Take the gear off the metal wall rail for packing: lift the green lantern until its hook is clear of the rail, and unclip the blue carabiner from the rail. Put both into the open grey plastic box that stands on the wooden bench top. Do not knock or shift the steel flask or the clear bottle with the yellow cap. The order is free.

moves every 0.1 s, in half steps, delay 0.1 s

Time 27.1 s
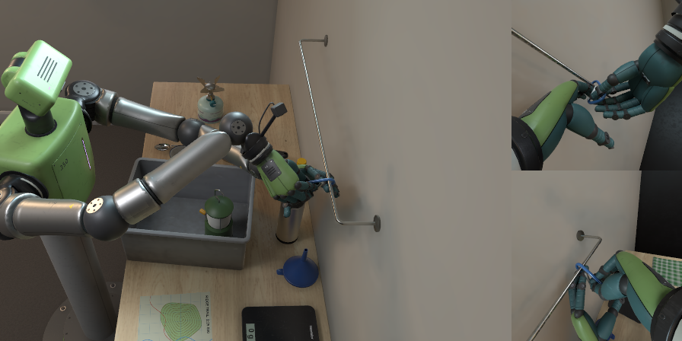C547 R549700430573564523525506403000t514540624i521548625m504548624r488547622l472549609e439702404 L549709426514499401425565489096t515512623i523397625m504393625r487393622l472395602e472755530

R508486507t503520492i497488495m500496498 L499500497i500510503
R508490507i497489495 L498498495i501509502
R508488507 L500500496i501509502
hold
R504496506
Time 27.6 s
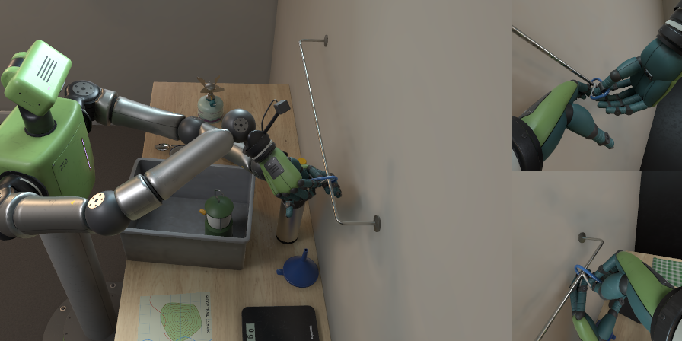C547 R551698430573564523525506403000t514542623i524548625m504548624r488547622l472549609e440702407 L550709427514499401425565489096t515512623i521402626m504393625r487393622l472395602e472754530

Li501505501
Rr500497498
R499502502
R480500501 Li501504501
R457498501 L496500500
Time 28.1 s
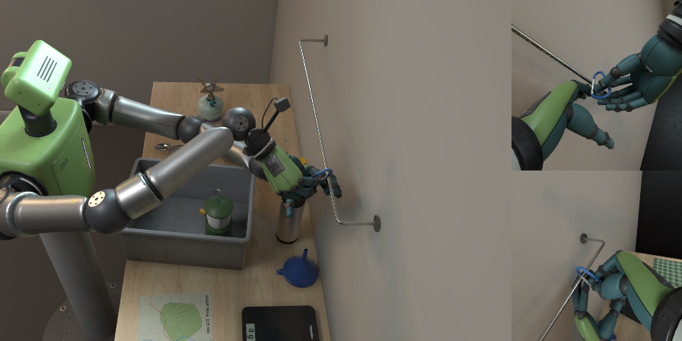C547 R551697431574564523526506403000t514543623i524547625m504548624r488547621l472549609e440701407 L550709427514499401425565489096t515512623i521404626m504393625r487393622l472395602e472754530

R439498498499498502500t503515494i496491496m500497499r500499500 L496508516i501500500
R432502500499496504500t503513495i496492496 L499516536i500490498
R426514508493492508500t503515494i496491496 L499520553i499487497
R421526515489486511500t504517493i497488495m501496498 L494518560
R421538521485478516500t504518492i498490495r500503500l500504500 L487502568
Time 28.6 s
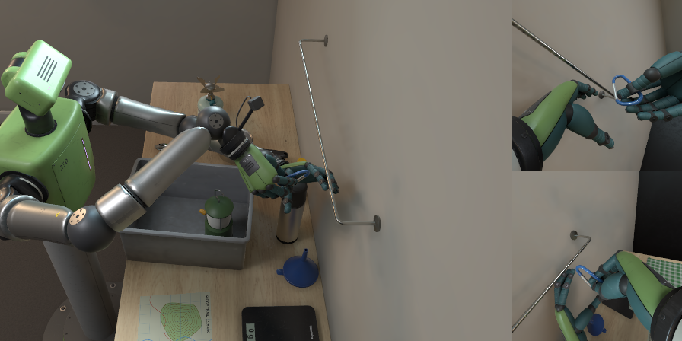C547 R535698432571566524529504404000t513543623i521549625m504549625r487545621l472549609e433700394 L550712433514499401425566489096t515512623i522399626m504393625r487393622l472395602e472758536

R424548525484474520500i499486494r501499500l500499500 L482484575i500498499
R427552528481474521500l500499500 L476466579i500499500
R427554528481472523500i500488495r501498499 L472458579
R427552528481472521500r500498499 L470452578
R427554530481474521500 L471450581
